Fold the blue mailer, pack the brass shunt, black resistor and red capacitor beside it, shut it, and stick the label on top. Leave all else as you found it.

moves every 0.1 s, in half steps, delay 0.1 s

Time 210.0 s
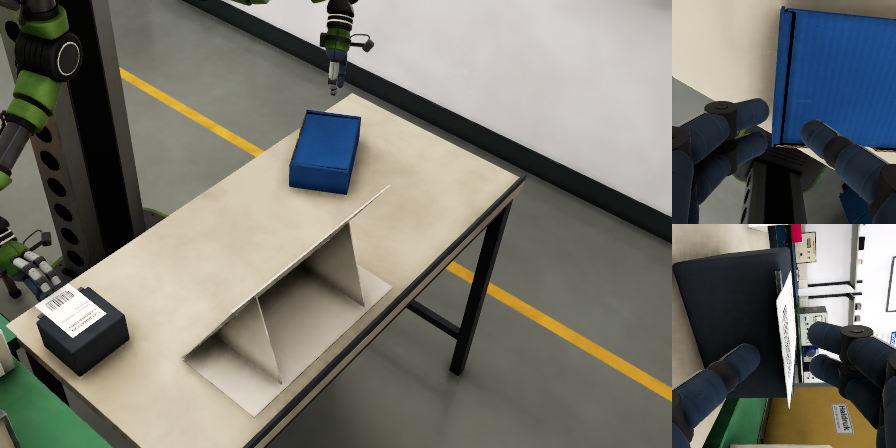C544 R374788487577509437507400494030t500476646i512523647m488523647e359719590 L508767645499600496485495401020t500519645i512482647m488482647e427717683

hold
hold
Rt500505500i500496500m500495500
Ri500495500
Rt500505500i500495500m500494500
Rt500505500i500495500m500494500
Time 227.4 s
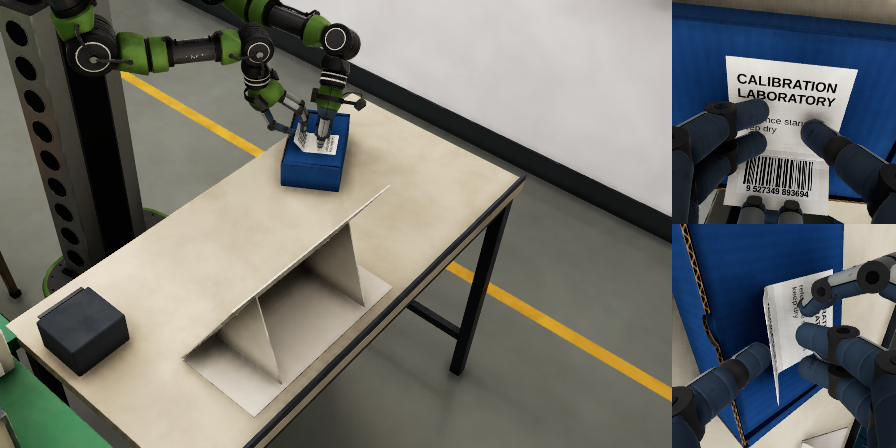C544 R486780616567574491574433491016t500483646i512516647m488516646e379716595 L501785614489599506488504401019t500518645i512482646m488482647e435714671

R496504498513500500500 L494524502
R496506495523500499500
R496510493533500501500 L495524504t500502501
R495510491538500501500 Li500501501
R493508492540498500500
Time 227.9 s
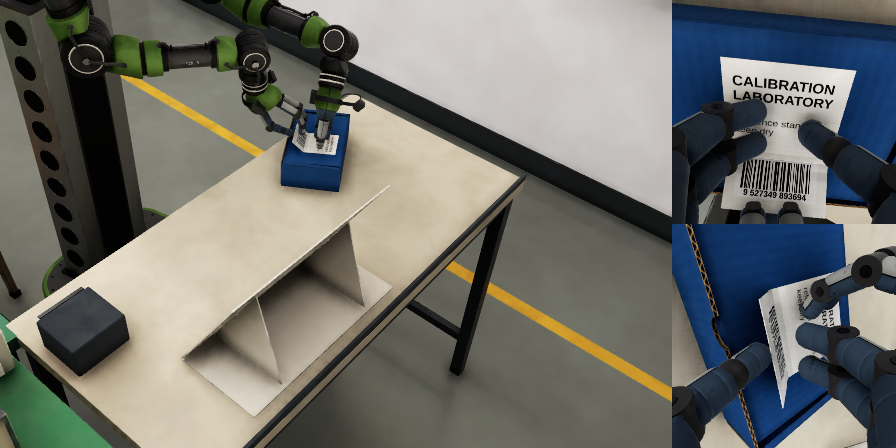C544 R485781616566575505574436479016t500483646i512516647m488516646e377717593 L501785614490599505488504401019t500518644i512481646m488482647e436714671

R493506492540498500500 Lt500500501m500502499
R493504495537498500500 Lt500496499i500503499m500505498
R496504495527500501500 Lt500493498i500506499m500507498
Lt500492498
Lt500492498i500509499m500505499
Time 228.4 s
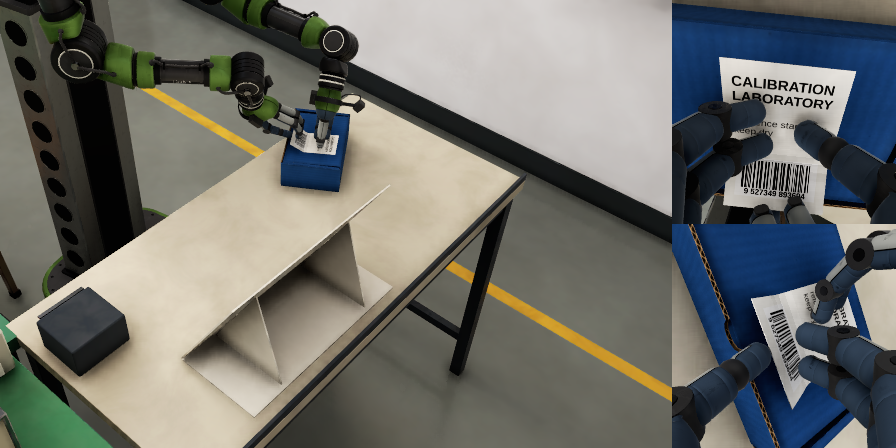C544 R483782615566571523574442465016t500483646i512516647m488516646e375718590 L501785614490599506488504401010t500512643i512482644m488488645e435714671

Lt500497499i500506500m500503499
Lt500501501i500503501m500498501
Lt500502501i500502501
hold
R501498502 Lt500504502i500500502m500497501
hold
R503498500
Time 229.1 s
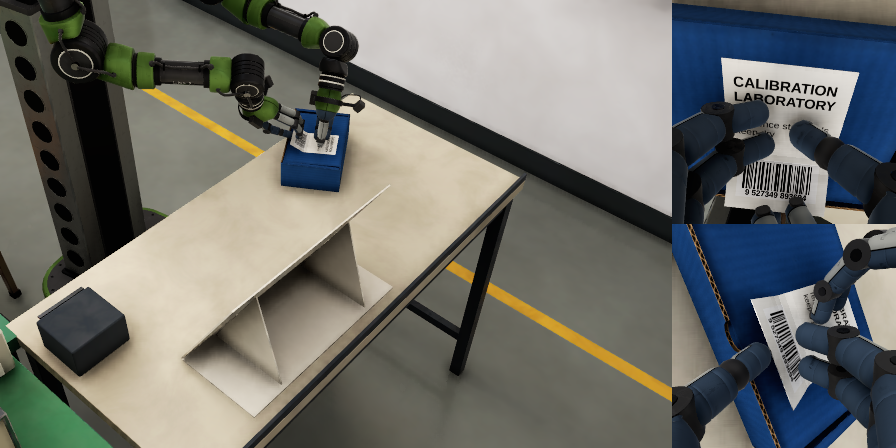C544 R483782615566571523574443465016t500483646i512516647m488516646e375718590 L501785614490599506488505401011t500512643i512482644m488486646e435714671

hold
hold
hold
R496500501
R490500501
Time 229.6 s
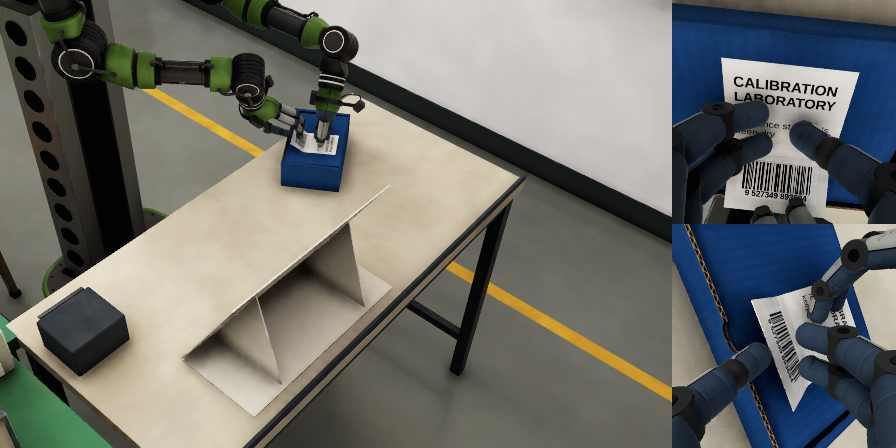C544 R484782615566571523574443465016t500483646i512516647m488516646e375718590 L501785614490599506488504401011t500512643i512482644m488486646e435714671

R486502502
R486500502
R490500501
hold
hold
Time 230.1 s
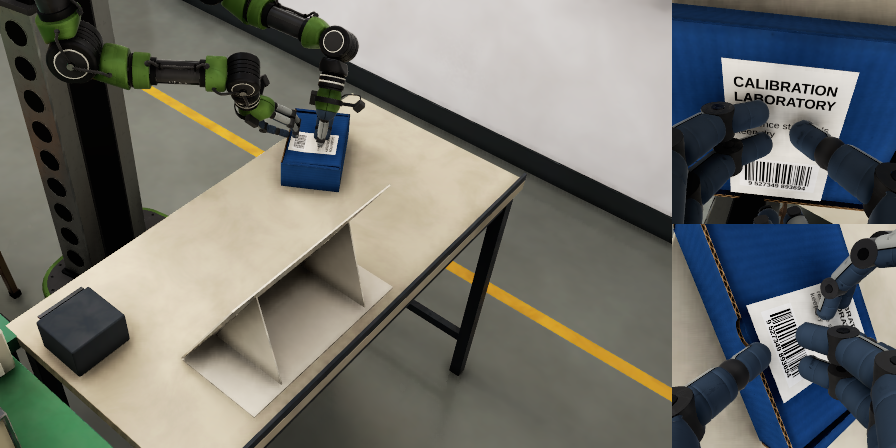C544 R481782616566571523574442465016t500483646i512516647m488516646e372718590 L501785614490599506488504401011t500512643i512482644m488486646e435714671

R500500500
hold
R497500500t500496499i500504500m500503500 L494516502
R487496498t500488499i500512500m500512500 L495498504
R475492492t500480500i500520500m500520500 L498478501499500498500
R459484483t500476500i500525500m500525500 L510470499498500491500t500504502m500499500
R444476472t500474500i500527500m500527500 L523468496497500484500t500505502m500496501
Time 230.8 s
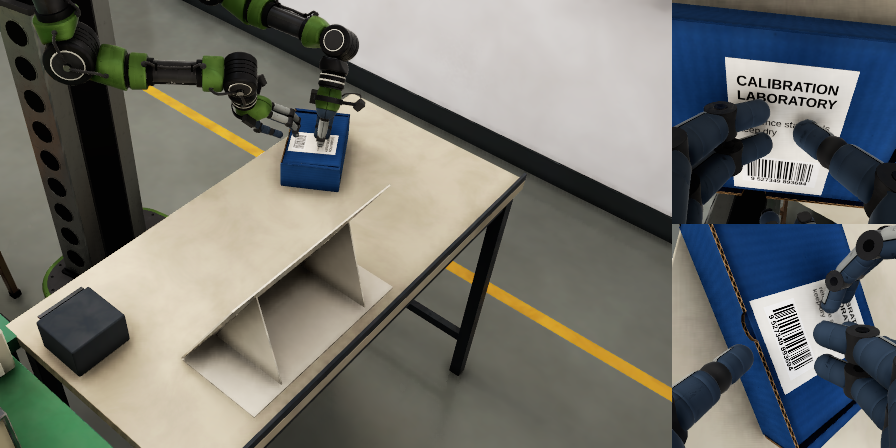C544 R478781614566572523574443465053t500464646i512534647m488534647e368719589 L502783614491599505488504401015t500516644i512482646m488486646e434715672

R435466453m500519500 L524486498498502483500i500500501
R434460436 L520506499498502486500
R439456420 L513528500t500501500
R447456414 L506538500
R458462417 L502530499
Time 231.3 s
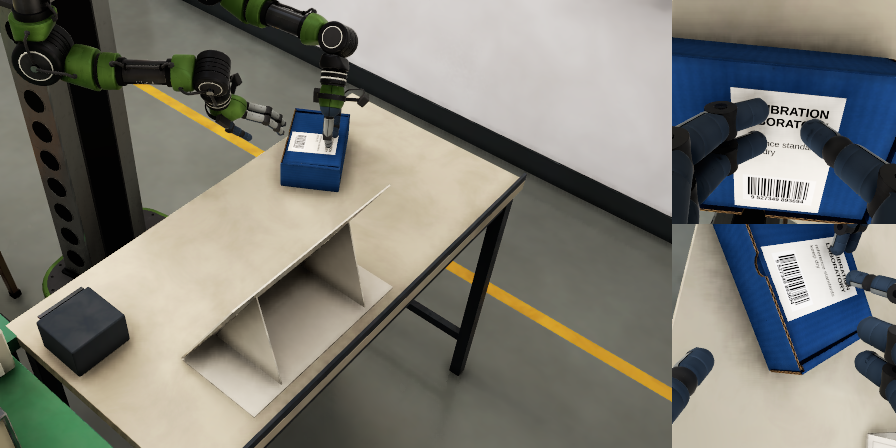C544 R464772600566571523574443465090t500446646i512553647m488553647e354719589 L506785613500600504488504401019t500518645i512482647m488482647e434715672

R467468428 L498516501
R477478446 L495498504
R487486461 L494482505t500503502
R495492478 L476468505t500503502
L453460506
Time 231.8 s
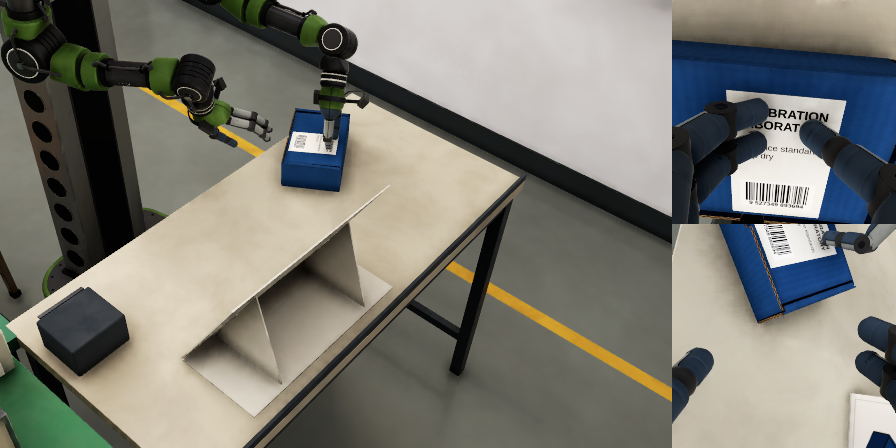C544 R460767588566571523574443465090t500446646i512553647m488553647e352719590 L505783613500600504488504401020t500520646i512482647m488482647e433715673

L420472511t500500499
L405488513t500499499
L415510512
L440526507
L469538503
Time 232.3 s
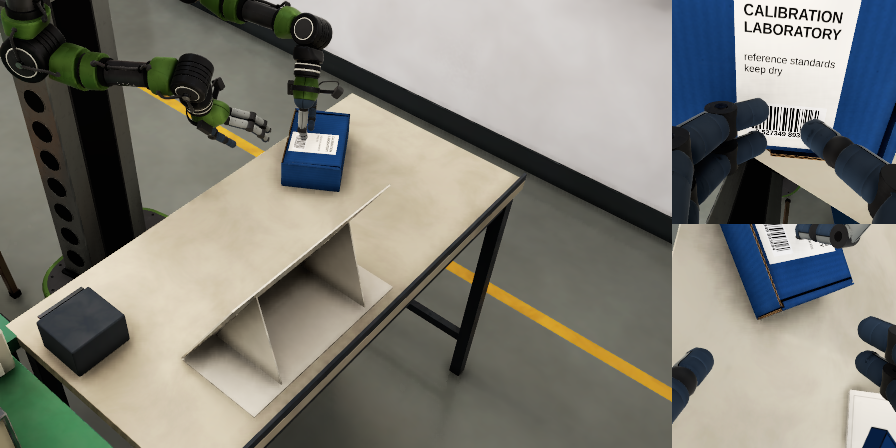C544 R459767588566571523574443465090t500446646i512553647m488553647e351719591 L489781616501600504488504401020t500519645i512482647m488482647e420718680

L487544500
L497532500
hold
hold
Lt500503502
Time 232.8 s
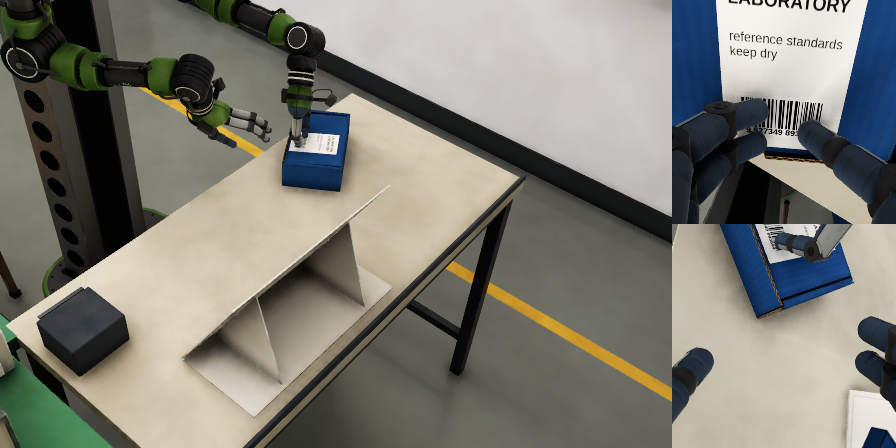C544 R459767588566571523574443465090t500446646i512553647m488553647e352719591 L487786615501600503488504401018t500517644i512482647m488482647e419718680

hold
hold
L497490505t500514502i500491500m500491500
L497468505t500525501i500480500m500483500
L498444507t500536499i500474500m500476500
L499428511t500528499i500474500m500474500
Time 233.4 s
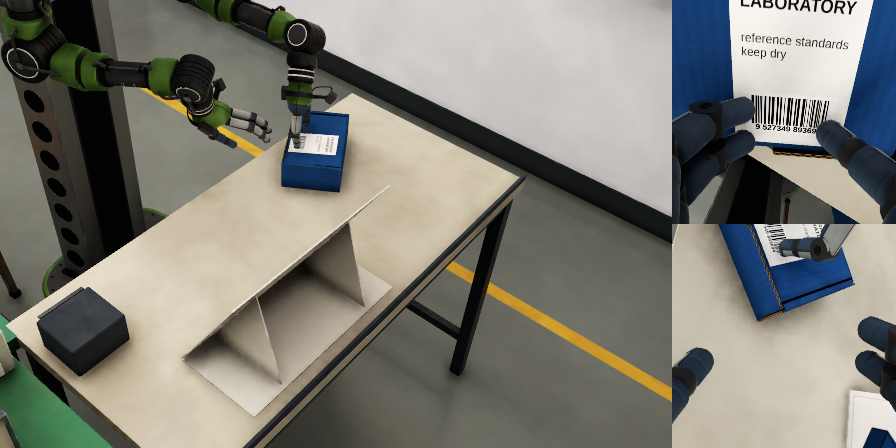C544 R459767588566571523574443465090t500446646i512553647m488553647e352719590 L487781616500600504488504401057t500540646i512465647m488467647e418719681

L498424531t500515499i500482499m500480499
L496426554t500504500i500490499m500488499
L497438579
L498450599
L499464612
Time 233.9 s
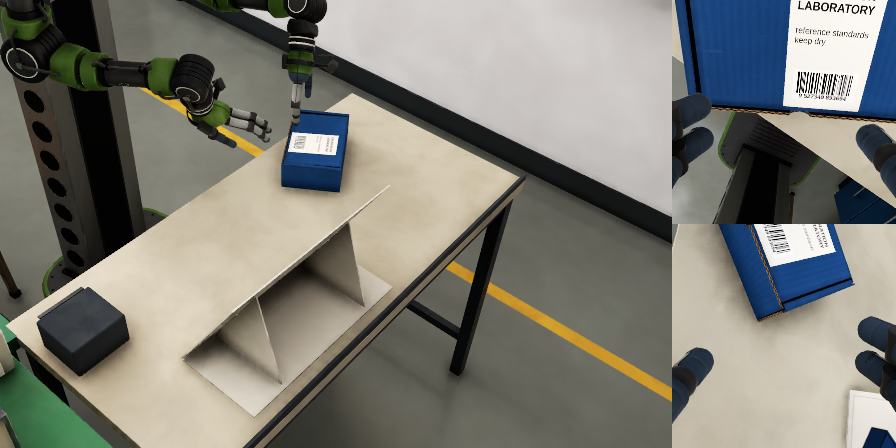C544 R459767588566571523574443465090t500446646i512553647m488553647e352719591 L487766628501600504488504401090t500555645i512447646m488447646e413719685

L497472616
L499482612
L498488602
L500494582
L500496558
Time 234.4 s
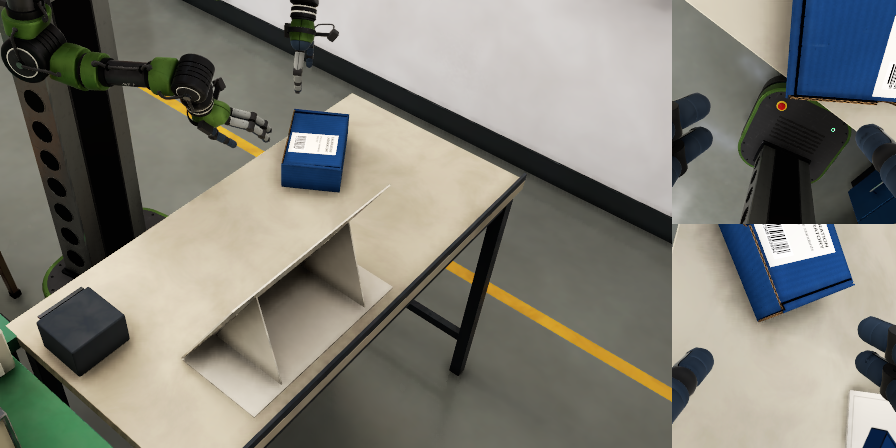C544 R459767588566571523574443465090t500446646i512553647m488553647e352719591 L487762652500600503488503401090t500555645i512447646m488447646e406719687

L502498533
hold
L498500504
hold
hold
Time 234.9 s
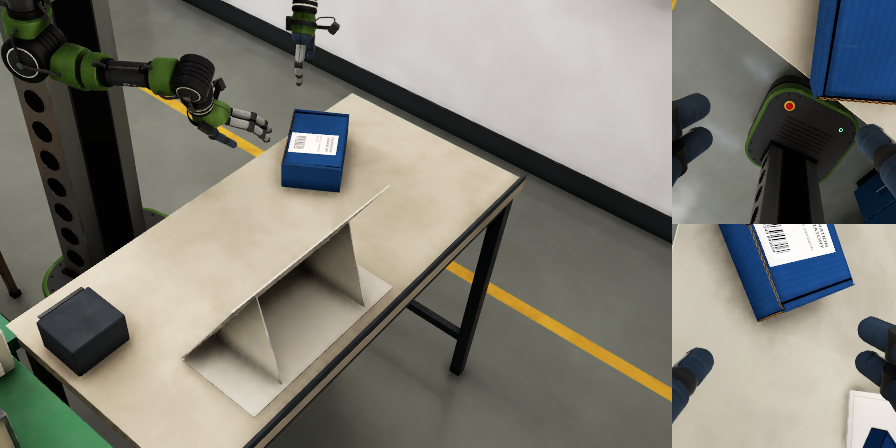C544 R459767588566571523574443465090t500446646i512553647m488553647e352719590 L488762656500600504488504401090t500555645i512447646m488447646e406719687

hold
hold
hold
hold
hold
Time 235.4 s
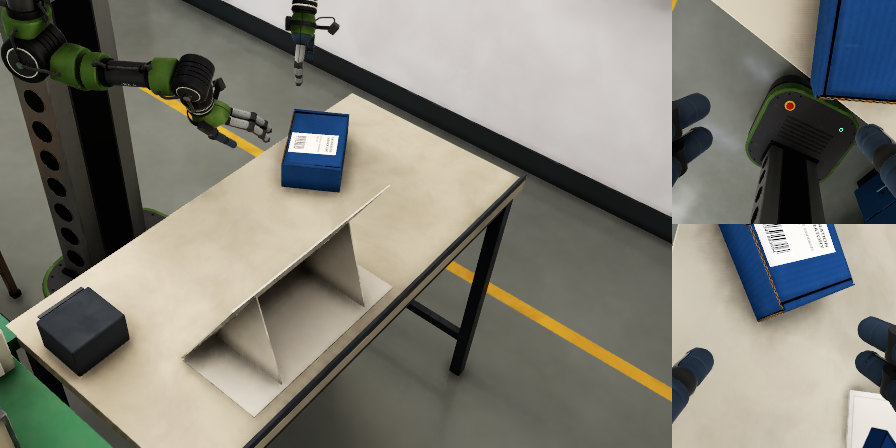C544 R459767588566571523574443465090t500446646i512553647m488553647e352719591 L488762656500600504488504401090t500555645i512447646m488447646e406719687

done
